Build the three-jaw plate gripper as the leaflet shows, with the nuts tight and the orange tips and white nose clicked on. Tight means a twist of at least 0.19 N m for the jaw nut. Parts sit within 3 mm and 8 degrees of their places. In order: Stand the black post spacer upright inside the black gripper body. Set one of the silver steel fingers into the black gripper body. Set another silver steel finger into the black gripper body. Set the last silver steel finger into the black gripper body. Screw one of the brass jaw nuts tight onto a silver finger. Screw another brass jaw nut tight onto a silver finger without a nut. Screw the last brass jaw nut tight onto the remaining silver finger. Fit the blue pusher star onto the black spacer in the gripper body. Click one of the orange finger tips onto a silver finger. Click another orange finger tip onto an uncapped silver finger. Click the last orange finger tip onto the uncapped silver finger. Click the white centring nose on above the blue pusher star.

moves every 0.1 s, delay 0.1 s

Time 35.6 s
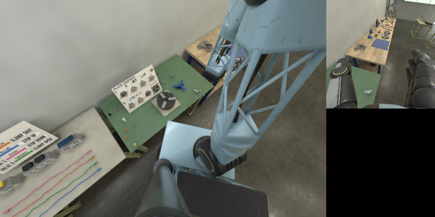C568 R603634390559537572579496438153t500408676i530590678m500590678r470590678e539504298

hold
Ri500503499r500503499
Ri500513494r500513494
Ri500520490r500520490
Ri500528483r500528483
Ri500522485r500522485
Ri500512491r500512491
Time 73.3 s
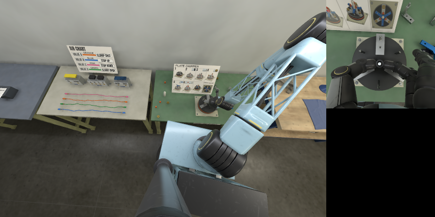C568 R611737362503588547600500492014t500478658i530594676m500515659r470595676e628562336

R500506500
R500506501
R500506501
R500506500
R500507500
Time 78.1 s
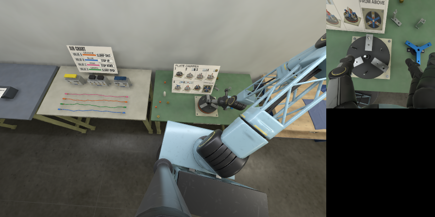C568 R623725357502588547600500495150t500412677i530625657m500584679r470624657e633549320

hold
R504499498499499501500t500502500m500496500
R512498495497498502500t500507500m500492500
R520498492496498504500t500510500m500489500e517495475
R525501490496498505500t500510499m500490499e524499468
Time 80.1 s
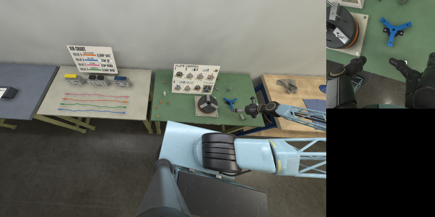C568 R669730336482592535598515513060t500449676i530625657m500532678r470624657e673575243

R536506483505496495500t500512500m500496500
R536505483506496494500t500512500
R535506483506497493500t500512500
R535507484506497492500t500504500e499523466
R531511485506497493500t500503499i500498502m500494498r500498502e499528467
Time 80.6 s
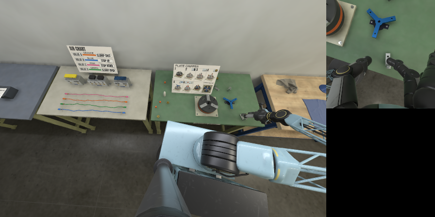C568 R688733328488590542598503520039t500465676i530625657m500527678r470624657e674586225

R524514488506498494500t500502500i500499500m500499500r500501500
R516515492504499496500t500506500i500500499m500501500
R507513497t500505500i500501499
R502510499t500502499m500498499r500499500
R499505500500500499500t500501500m500501500r500501499
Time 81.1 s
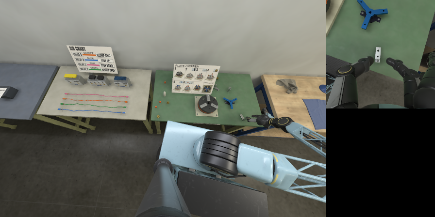C568 R697739323493588547597495524034t500469676i530624657m500526678r470624658e674598213

Rt500501500r500503497
Rr500503497
Rr500504496
R500500500
Rr500503497
hold
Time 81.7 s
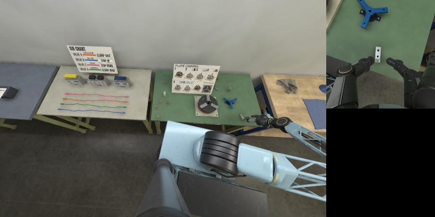C568 R697740323493588547597495524033t500471676i530625657m500526678r470621661e674598214

hold
R497508499500502500500
R495517498500504501500r500503497
R495523498
R497522499500502500500
R499517499r500503497
R500511500
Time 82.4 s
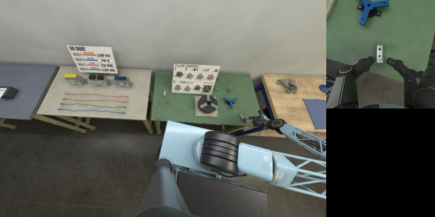C568 R695749323494588548598495520033t500471676i530625657m500526678r470619662e675601218

R500505500r500503497
Rr500503497
R500500500r500503497
Rt500501500m500499500r500508493
Rt500505500m500496500
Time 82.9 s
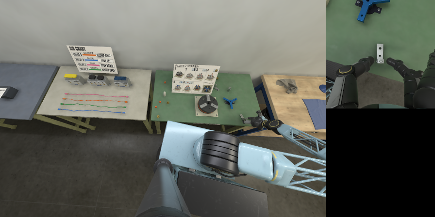C568 R695751323495588548598495519033t500471676i530625657m500526678r470616664e676603219

hold
Rt500505500m500496500
Rt500505500m500496500
Rt500505500m500496500
Rt500505500m500496500
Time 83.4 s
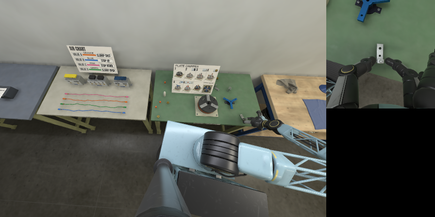C568 R695752323495588548598495519022t500476676i530625657m500522678r470622660e676603219

Rt500505500m500496500
Rt500499500m500496500
Rt500503499m500495499
Rt500512495i500494505m500482492r500499500
Rt500521491i500493506m500472486r500496504
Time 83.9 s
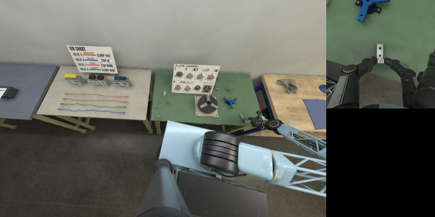C568 R695751323495588548598495519016t500479676i530625657m500518678r470622660e676603219

Rt500522490i500493506m500469484r500493506
Rt500522490i500492506m500469484r500493505
Ri500492506r500493505
Ri500492506r500493505
Ri500492505r500493505
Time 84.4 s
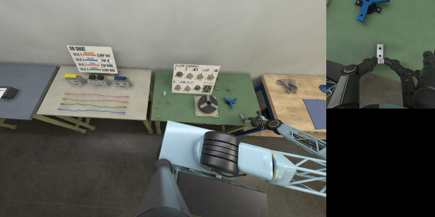C568 R695752323495588548598495519012t500482675i530614666m500517677r470612667e676603219

R499498500i500492505
R498490501i500492505r500498501
R494480503501501500500i500492505r500501499e497483498
R484472509501502500500e497467511
R471469514500502500500e497454531
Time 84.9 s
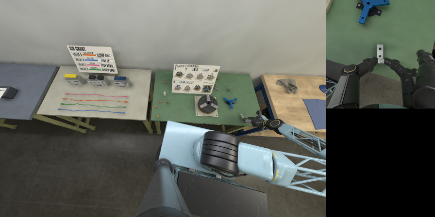C568 R694748323495588548598495519012t500482675i530602673m500517677r470604673e675599219

R463470520500503500500
R460473521500503501500
R459476521501504501500
R460478520501504501500e483454563
R459479522500504500500e480460562
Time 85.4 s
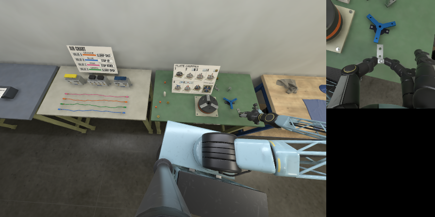C568 R677734332498587549599495513012t500482675i530599675m500517677r470603673e672572244

R457480522500503500500e477465558
R456481522500503500500e474468559
R454483523500504501500e472473557
R453485525500504501500e471477556
R453486524500504500500e469480554
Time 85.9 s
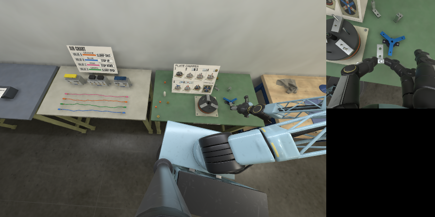C568 R655724344502587550600495505012t500482675i530599675m500517677r470603673e660554275

R453488525500504500500
R452490524500505500500
R451492525500505500500
R452494525501504500500
R454497523501504500500
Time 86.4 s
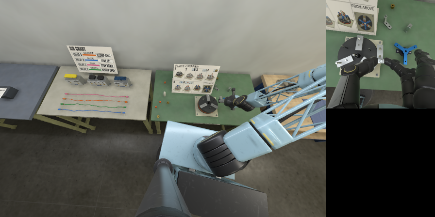C568 R631718357506587550600495497012t500482675i530599675m500517677r470603673e643546302

R459500521500504500500
R466504517500503500500
R474507514500502500500
R484508508
R493508503
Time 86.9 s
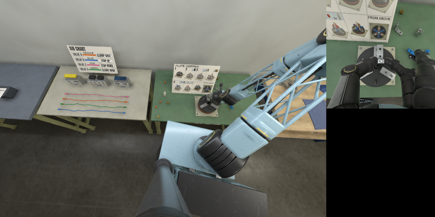C568 R613719367509586550599495491012t500482675i530599675m500517677r470603673e631547321

R498507500
R500503500501500500500
R501500500
hold
hold
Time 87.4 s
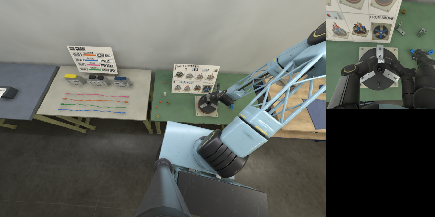C568 R610722368509586550599495491012t500482675i530599675m500517677r470603673e630550324

hold
R500500500500501501500
R500500499501501502500
R500502499501501502500
R501504499
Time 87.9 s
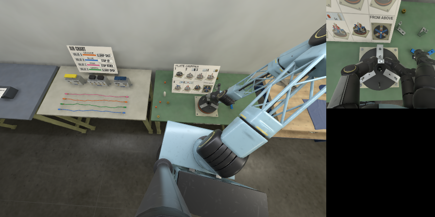C568 R611722368508586551599497489012t500482675i530599675m500517677r470603673e632551323

R500505500
R499504500
R500503499
R500502499
R500502500
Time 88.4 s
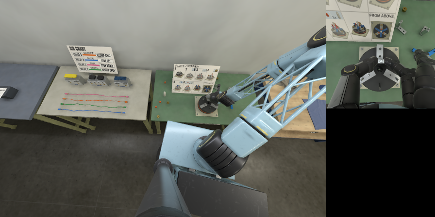C568 R611724368508586551599498489012t500482675i530599675m500517677r470603673e633554323

R500503501
R500503501
R500504500
R500505500
R500506500
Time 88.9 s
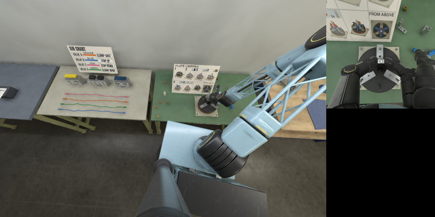C568 R611726368508586551599498489012t500482675i530599675m500517677r470603673e634555324

R500505500
R500505500
R500505499
R500506499
R500506500
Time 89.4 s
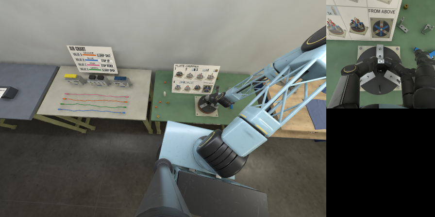C568 R611730368508586551599498489012t500482675i530599675m500517677r470603673e635559326

R499505500
R500499500
hold
hold
hold
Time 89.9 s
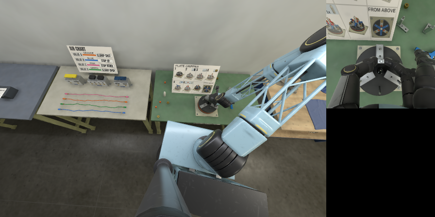C568 R611731368508586551599498489012t500482675i530599675m500517677r470603673e636560326

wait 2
R500500500t500519492i500501499m500471486
Rt500509497m500486495r500502499
Rt500499500i500500501m500499500r500501500
Rm500501500
Ri500499501
Rt500500499i500502499m500501499r500499501
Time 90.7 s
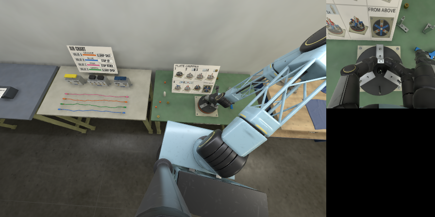C568 R611730368508586551599498489015t500480676i530601675m500518678r470603673e636560326

Rt500498500m500502500r500501499
Rt500495500i500506496m500504500r500502499
Rt500495500i500505497
Rm500502500r500501500
Ri500516489m500501500r500509493
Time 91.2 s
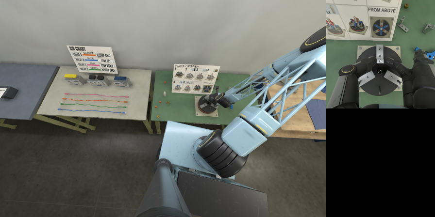C568 R611731368508586551599498489023t500476675i530601675m500522677r470606672e636560326

Ri500512491m500501500r500513491
Ri500517487r500511492
Ri500513489m500501501r500512491
Ri500512490r500508493
hold
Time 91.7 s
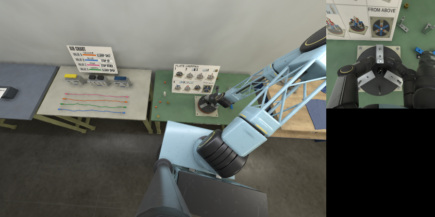C568 R611731368508586551599498489026t500474675i530615665m500523678r470618663e636560326

R500492500i500507494r500503497
R500481501t500499501i500507494r500502498
R506477511497495502500
R515481523494489505500
R523486534492484507500i500503497
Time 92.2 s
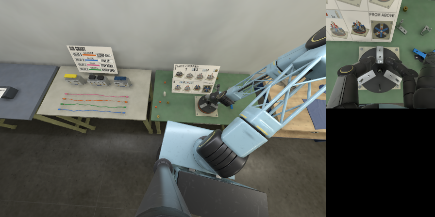C568 R611725370506586550600498491027t500474676i530622660m500524678r470624657e634554323

R528492539493481508500
R530496542495479507500t500499500m500501500
R532499544499479506500t500498500i500504497m500503500
R533500544503479506500e555553463
R533501545508478505500i500502498e550559467
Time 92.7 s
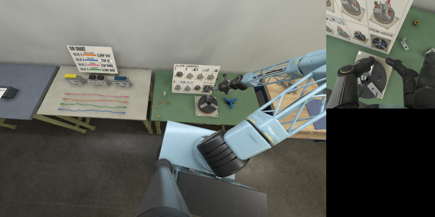C568 R624721389481590539597510524029t500473676i530622659m500524678r470625657e649558308

R533500546513478503500e541561474
R531505546517478500500e533563481
R530511543519479498500e527565486
R523523532516485498500e519562494
R514535519511491499500e512555499
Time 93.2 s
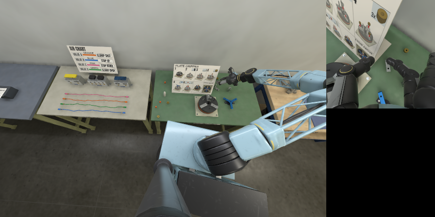C568 R639723412462581545579503561032t500471676i530625657m500526678r470625657e667588297

R505539508e507545501
R502535502
R501525500
R500517500501500499500
R499509500
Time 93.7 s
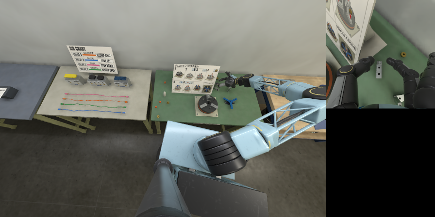C568 R643739417459577549574496567032t500471676i530625657m500527678r470625657e670608298

hold
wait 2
R500500500
hold
hold
R500509500500501500500
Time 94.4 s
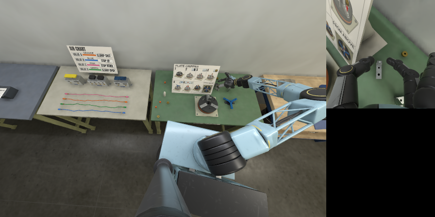C568 R643741417459577550574495567032t500471676i530625657m500527678r470625657e671610298

R500518500
R499524500
R500522500
R499516500
R500510500
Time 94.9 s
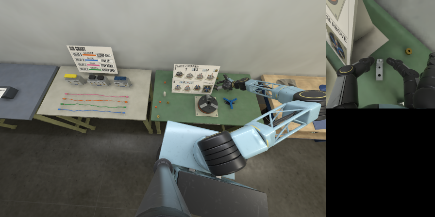C568 R643750417459576550574496567032t500471676i530625657m500527678r470625657e670617299

R499505500
R499502500
hold
Rt500503500m500497500
Rt500506500m500494500
hold
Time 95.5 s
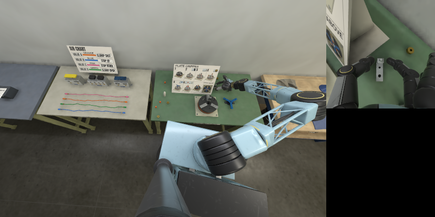C568 R643752418460577550574495567031t500472676i530625657m500526678r470625657e670619300

Rt500506500m500494500
Rt500506500m500494500
Rt500506500m500494500
Rt500503500m500494500
Rt500505498i500499501m500492497r500499501
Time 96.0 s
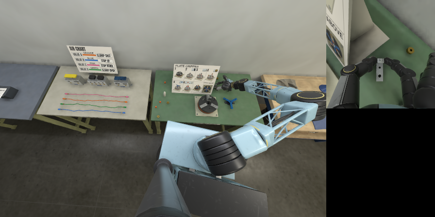C568 R643752418460577550574495567015t500480677i530625657m500518679r470625657e670619300

Rt500513494i500494505m500480490r500495505
Rt500521490i500493506m500469483r500493506
Rt500523489i500492506m500467482r500493506
Ri500492506m500466482r500492506
Ri500492506r500492506
Ri500492505r500492506
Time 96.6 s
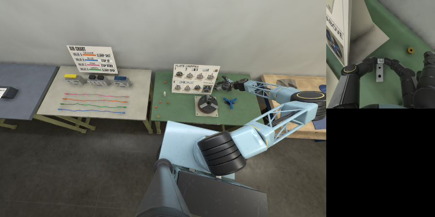C568 R643752418460577550574495567011t500482675i530616664m500516678r470617664e670620300

Ri500492505r500492505
R500498499i500492505r500492505
R501490498i500492505r500493504
R502480494i500492505r500493504
R505473482500499500500
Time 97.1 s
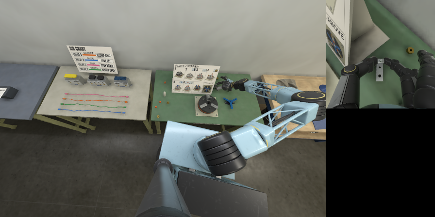C568 R643751417460577550574495567011t500482675i530604672m500516678r470605672e670618299

R507472468500498500500r500495502
R509474457500497500500
R507475453499496500500r500497501
R503476452499495500500i500500499r500496501
R499477452499495500500
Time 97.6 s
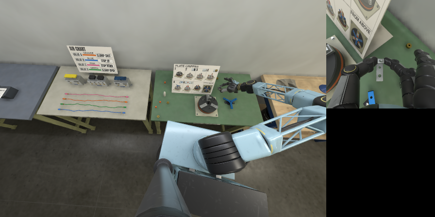C568 R646738401459577549572495569011t500482675i530598675m500516678r470598675e675604285

R494478452499495500500i500499500r500498501
R488478453499495500500i500497501e503476462
R481479455499495500500e500474467
R476481457499495500500
R470482461499495500500
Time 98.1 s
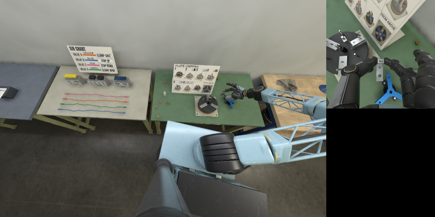C568 R641727377456578545566495575011t500482675i530595676m500516678r470595676e676590266

R465485465499495500500
R464488470499495500500
R466492476499496501500
R472497482499497501500
R478502488
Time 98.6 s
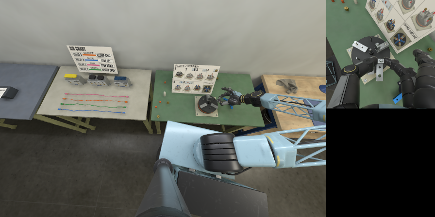C568 R624720360453578541561495579011t500482675i530595676m500516678r470594676e674578259

R488506493500498500500
R495508498
hold
R500502500
hold
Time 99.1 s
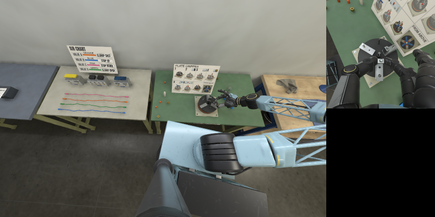C568 R618722356452578540559495581011t500482675i530595676m500516678r470594676e674579259

hold
hold
hold
R498500500
R495500500500501499500
R495502500
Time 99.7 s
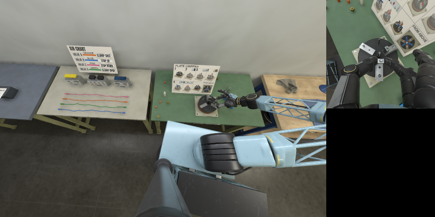C568 R618722356452578540559495581011t500482675i530595676m500516678r470594676e674579260

R497504500
R500504500
R501503500
R500502500
R499503500
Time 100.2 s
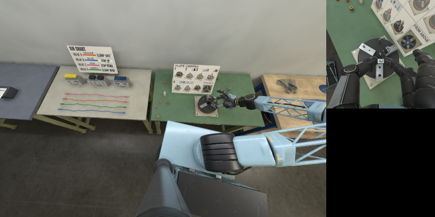C568 R617724356453579540559495580011t500482675i530595676m500516678r470594676e674580261

R500503500
R501503499
R500503499
R500505499
R500506500
